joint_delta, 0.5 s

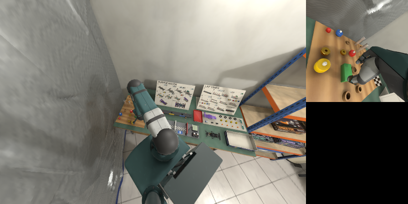R joints 13 80 106 -52 -10, 530 -97 66, 12 -13 -98, 99 -8 14, 31, tips 15 15 125, 15 79 125, 6 43 74. Torso joints 910. Base. Camera -4 125 1053, 45 -38 -81, -65 -76 0

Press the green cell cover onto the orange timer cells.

R476501501495205501t500500500i500500500m500500500 B500500500
